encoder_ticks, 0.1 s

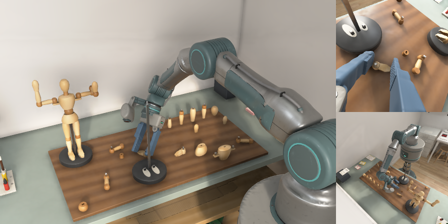R joints -17 74 58 37 72 44, 600 322 32, -44 47 -76, 73 68 0, 44. Torso joints 269. Camera -488 466 844, 83 -20 -51, -23 -97 0
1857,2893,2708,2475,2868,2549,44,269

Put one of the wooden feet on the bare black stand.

1856,2878,2716,2473,2874,2554,41,269
